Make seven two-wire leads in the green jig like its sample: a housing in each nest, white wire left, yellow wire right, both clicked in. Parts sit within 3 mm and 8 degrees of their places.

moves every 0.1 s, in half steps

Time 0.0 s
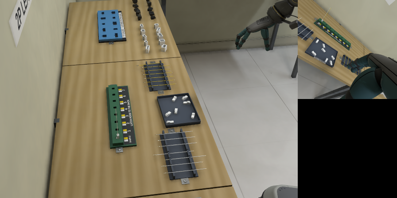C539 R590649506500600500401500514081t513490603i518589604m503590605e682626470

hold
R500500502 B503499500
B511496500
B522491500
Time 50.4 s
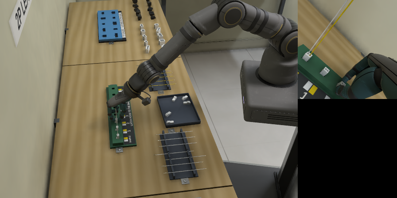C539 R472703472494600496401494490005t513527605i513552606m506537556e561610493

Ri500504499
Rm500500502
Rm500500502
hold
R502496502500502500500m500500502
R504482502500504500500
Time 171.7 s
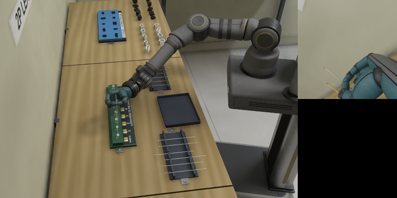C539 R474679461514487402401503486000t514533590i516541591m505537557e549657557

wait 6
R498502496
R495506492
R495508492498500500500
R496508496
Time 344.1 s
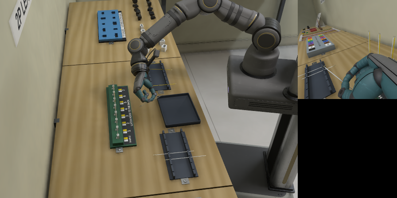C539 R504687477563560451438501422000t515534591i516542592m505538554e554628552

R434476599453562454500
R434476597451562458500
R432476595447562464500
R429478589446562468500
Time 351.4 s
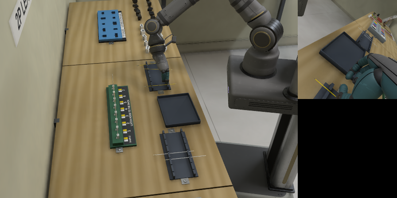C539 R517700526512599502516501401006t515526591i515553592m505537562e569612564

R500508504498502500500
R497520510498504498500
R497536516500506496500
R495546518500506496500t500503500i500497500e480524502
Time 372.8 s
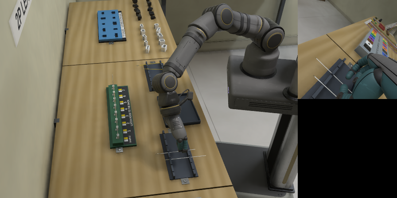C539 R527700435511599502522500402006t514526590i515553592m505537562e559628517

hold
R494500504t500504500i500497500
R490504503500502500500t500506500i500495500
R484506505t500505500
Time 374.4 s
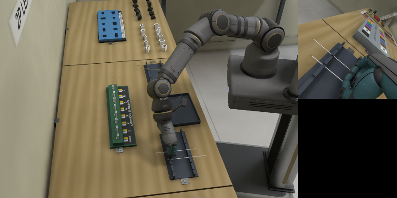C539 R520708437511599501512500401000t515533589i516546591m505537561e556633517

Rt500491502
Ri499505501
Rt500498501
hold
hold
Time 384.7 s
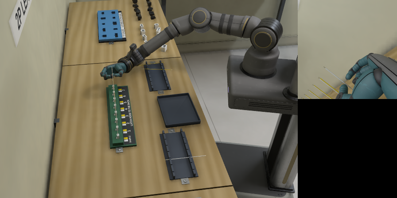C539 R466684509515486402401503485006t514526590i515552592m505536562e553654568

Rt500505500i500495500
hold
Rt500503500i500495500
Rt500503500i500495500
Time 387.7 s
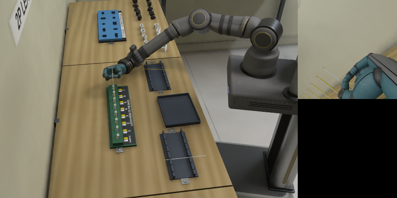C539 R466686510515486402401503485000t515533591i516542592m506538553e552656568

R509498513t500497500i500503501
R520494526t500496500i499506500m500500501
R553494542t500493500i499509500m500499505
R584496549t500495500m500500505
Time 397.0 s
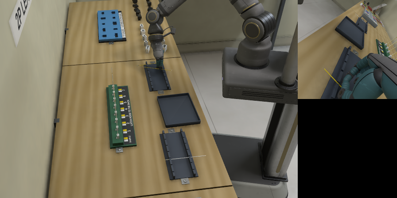C539 R513705557509600500499500400000t515533589i516541591m506537556e570614590

Rm500500498
Rt500504499m500501498
Rt500504499
hold
Rt500502500i499499499
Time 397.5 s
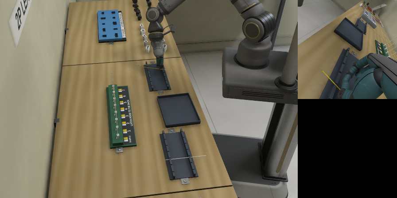C539 R513703557509600500499500400000t515533590i517541591m506538553e570613589

Rt500501500i500499499m500499502
Rm500499503
hold
R500496500m500500502
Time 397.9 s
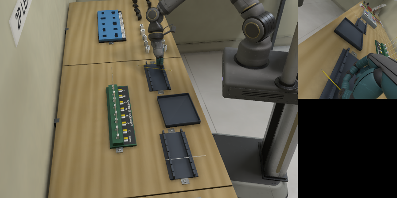C539 R513703557509600500499500400000t514533590i517542592m506537556e570613589

R499484492500496498500t500499500i499502499m500500502
R499474484498494496500t500495500i499507500m500499504
R499476484t500493500i498510500m499500505
R501486490m499500505
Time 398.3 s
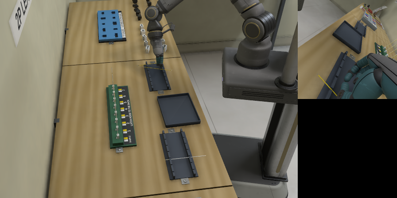C539 R513701555511599500501500400000t514530590i516546591m506536559e570612588

Rt500497500m500500502
Rm500500501
hold
hold
R500510506500508500500
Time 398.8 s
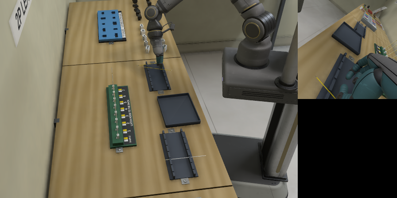C539 R513699554511599500501500400006t514526590i515553592m505537562e570612588

R499522512500518502500
R499540518502528502500
R500548520502532502500t500503501i500497500
R501542514500524502500t500505501i500495500
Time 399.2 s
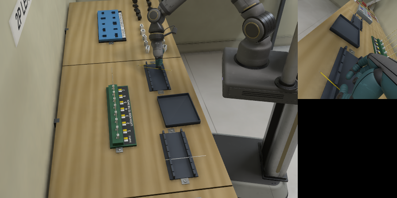C539 R513704556510599499490500400006t514526590i515552592m505537562e571613590

R499528508500514500500
R500514504t500503500i501495500
R500508502500502500500t500502500i501495500
Ri501495500
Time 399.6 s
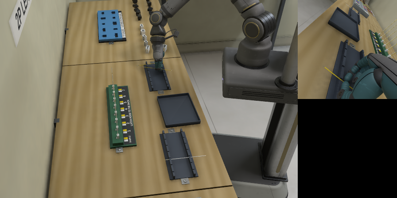C539 R513708558510599498482500402000t515532589i516546592m505537562e571614591

Rt500501501i500496499
Rt500501502i500499500
Rt500502502
hold
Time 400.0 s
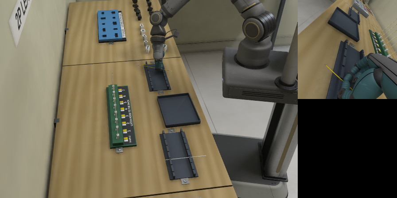C539 R513708558510600498481500402000t515533589i516544592m505537562e571614591

R500506498t500502501
Rt500502501
Rt500499500i500497498
R500504498t501501499i501495497m500500498
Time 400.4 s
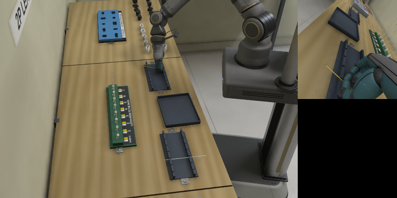C539 R513708558510600498481500402000t515535589i516544592m505537562e571614591

R500494498m500500497
R500484500
R500472500t500502500m500500497
R500470500
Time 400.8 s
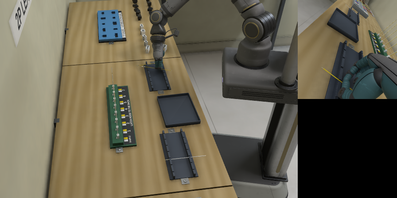C539 R513706557510600498482500402000t515534589i517543591m505537559e572613590

R500476500t500503499i500496497m500500497
Ri500496498
Rm500500497
Ri501496498
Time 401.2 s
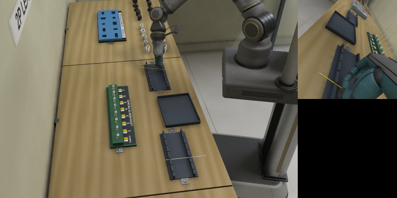C539 R513703557510600498482500402000t515534589i516542591m505537556e573611590

Rm500500498
Rt501504499m500501498
Rt500501500i500498499m500501499
Ri500499499m500500501
Rm500500503
R500498498m500500502
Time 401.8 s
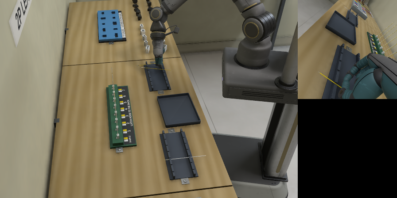C539 R513703557510600498482500402000t515534590i516543592m505537555e573611590

R499484490500496498500t500499500i500501499m500499502
R497472482500494498500t500495501i499506500m500499503
R497474484500494498500t500492501i499509500m500500503
R499484490i499508500m500500502
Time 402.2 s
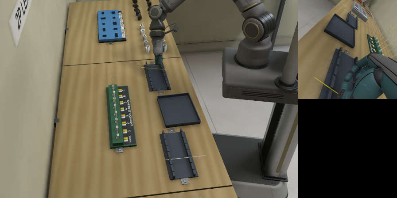C539 R512700555511599498484500401000t514530590i516548592m505536558e573610588

Rm500500502
R500498500m500500504
hold
hold
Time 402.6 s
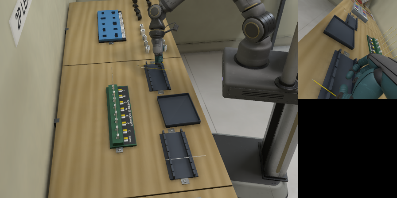C539 R512699555511599498485500401006t514526591i515553591m505536561e573610588

R494510506500498500500i500499500
R489522509500498502500
R483536515500496502500t500501500
R481544517500496504500t500503500i500498500
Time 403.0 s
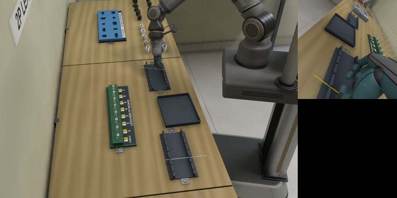C539 R511702556510599498486500401006t514526591i515552591m505537562e571612589

R485540513t500505500i500495500
R489528507
R496514504t500503500i500495500
Rt500503500i500495500
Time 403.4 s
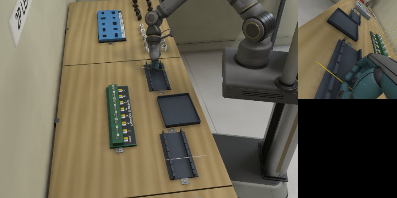C539 R509708557509600498487500401000t514530591i515548592m505537562e568616591

Rt500503500i501495500
Rt500504500
Rt500504500
Rt500500499
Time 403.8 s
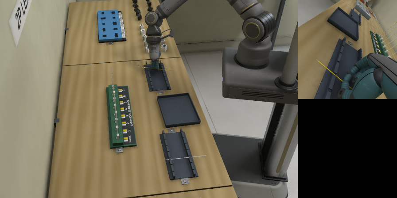C539 R509708558509600499487500401000t514534591i516544592m505537562e568616591

Rt500501498i500497498m500500499
Rt501502497i501496497m500500497
R500500500t501503499
Rt501504498i501496498m500500497
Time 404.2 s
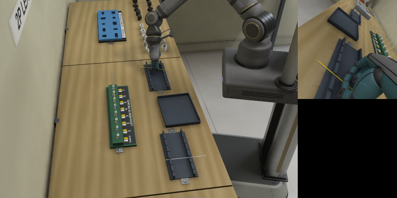C539 R509708558509600499487500401000t515533590i517543591m505537560e568616591

R500494500m500500497
R500490500500498500500
R498490498500490498500m500500497
R496492496500482496500
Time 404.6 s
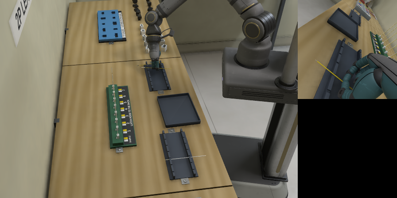C539 R509707557509600499489500401000t515534590i517543591m505537557e568616590

R494496494500474494500
R493498491500470494500m500500498
R493500493500470494500
R494502494500474494500
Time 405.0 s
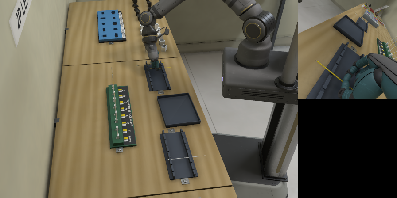C539 R508707556513599501505500400000t515534590i517543591m505537554e564620589

R498504496500482496500m500501499
R500506498t500503499i500497498
R500508500t500501500i500499500m501500500
R500508500t500499500i500501500m500499501
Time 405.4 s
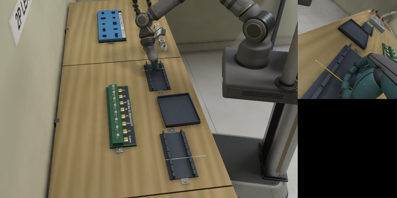C539 R507707556514599502513500401000t515534590i517543591m505538553e561622588

R500506500t500498500
Rt500497500i500502500
Rt500493500i499508500m500500503
Ri499509500m500500505
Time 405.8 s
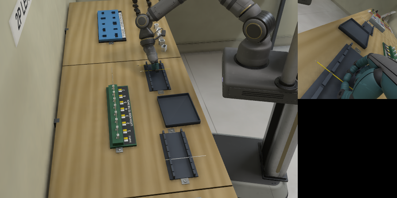C539 R507708556514599502513500401000t515531590i517544591m505537554e561623588

Rt500496500i498507500m500500505
Rm500500505
hold
hold
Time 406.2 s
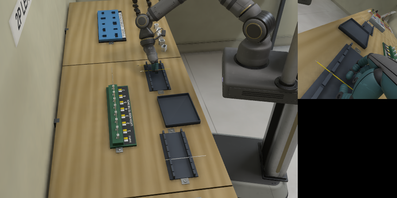C539 R507708556514599502513500401006t515526590i515553592m505536561e561623588

R508484499500498502500m500500501
R517466493500496504500
R523454490498496504500
R523452490498496504500
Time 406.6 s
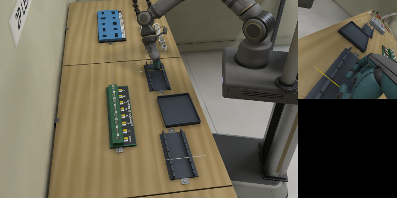C539 R509704555512599502514500401006t515526590i515553592m505536562e564619588

R517466493
R508482497500498502500
hold
hold
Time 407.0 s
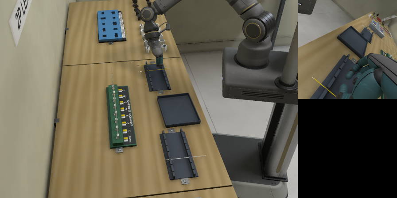C539 R511700554511599502516500401006t515526590i515553592m505536562e567615587

hold
R500510506500500498500
R499520510500502498500
R499536514500504496500
R499544516500504496500t500502500i500497500
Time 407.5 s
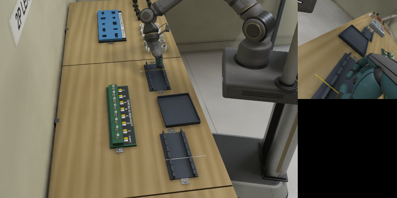C539 R511703555512599502515500401006t515526590i515553592m505536562e565617588

R499540512500502496500t500505500i501495500
R499526508t500504500
R500512504t500503500i501495500
Rt500502500i500495500
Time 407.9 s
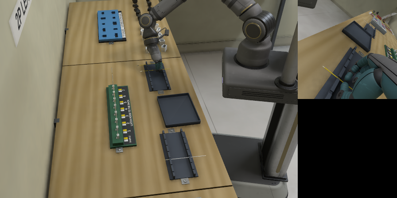C539 R511708556514599502514500401000t515530590i516548592m505536562e563620589

Rt500502500i500495500
Rt500503500
Rt500504500
Rt500504500
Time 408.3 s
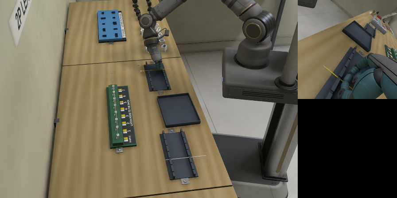C539 R511709556514599502514500401000t515533591i516543592m505536562e563620589

Rt500499500
Rt500501499i501497498
Rt500502498i501496497m500500498
R500498500m500500497
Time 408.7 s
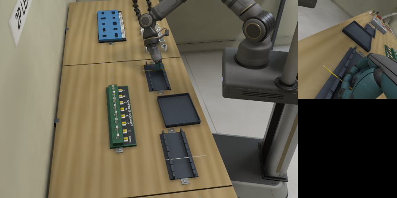C539 R511708556514599502514500401000t515533590i516543591m505536562e563620589

R500488500t500503498
R500474500500502498500m500500497
R494454496500506494500
R485440489501512488500m500500497
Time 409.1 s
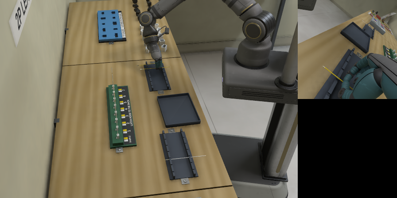C539 R511705556515599502512500401000t515534590i516543591m506536558e564619588

R468440477502526472500
R453448464501540458500
R441460455498552446500
R436468451495558441500
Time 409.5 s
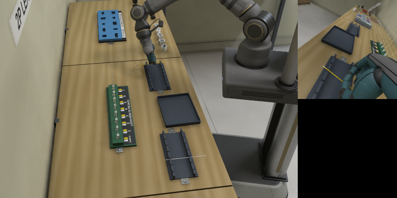C539 R505695551535594497492500400000t515534590i516543591m506536556e559622584

R434472451489562439500
R432474450483564438500
R434474453477564440500
R436474453472564444500
